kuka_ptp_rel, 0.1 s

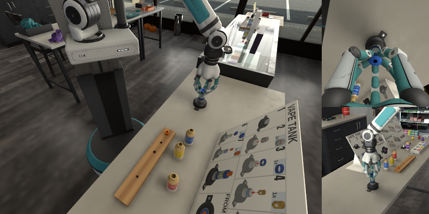R joints -51 45 92 0 44 36, 422 457 975, 0 -1 -100, 96 27 -1, 23, tips 0 -20 146, 19 -6 147, 12 16 146, -12 16 146, -19 -6 147. Torso joints 803. Camera 904 21 1434, -67 29 -69, 38 92 1

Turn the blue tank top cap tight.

PTP_REL {A1 0.02, A2 -0.16, A3 0.21, A4 0.05, A5 -0.26, A6 11.38}
GRIP(8.5)
